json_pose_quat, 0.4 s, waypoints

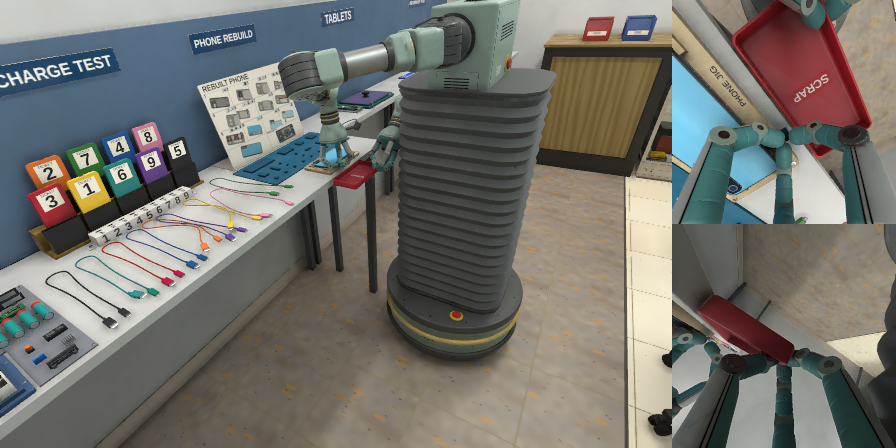R 239 189 794, 3 78 -63, -99 -4 -10, 0, tips 0 -10 145, 5 4 144, -6 3 144. L 343 274 813, -13 1 -99, -99 5 13, 7, tips 0 15 133, 8 -4 132, -10 -5 132. Base. Camera -300 1203 1310, 50 -68 -54, -83 -55 -8
{"right": {"position": [0.239, 0.189, 0.794], "rotation": [0.330, -0.665, 0.610, 0.278], "gripper": 0.000, "thumb": [0.000, -0.010, 0.145], "index": [0.005, 0.004, 0.144], "middle": [-0.006, 0.003, 0.144]}, "left": {"position": [0.343, 0.274, 0.813], "rotation": [0.046, 0.686, -0.725, -0.049], "gripper": 0.007, "thumb": [0.000, 0.015, 0.133], "index": [0.008, -0.004, 0.132], "middle": [-0.010, -0.005, 0.132]}, "base": [0.000, 0.000, 0.000]}

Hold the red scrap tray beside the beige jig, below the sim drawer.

{"right": {"rotation": [0.330, -0.664, 0.610, 0.278], "gripper": 0.017, "thumb": [0.000, 0.011, 0.133], "index": [-0.017, -0.010, 0.125], "middle": [0.017, -0.011, 0.125]}, "left": {"position": [0.343, 0.277, 0.814], "rotation": [0.035, 0.686, -0.724, -0.057], "gripper": 0.005, "thumb": [0.000, 0.012, 0.132], "index": [0.007, -0.005, 0.132], "middle": [-0.009, -0.005, 0.131]}}
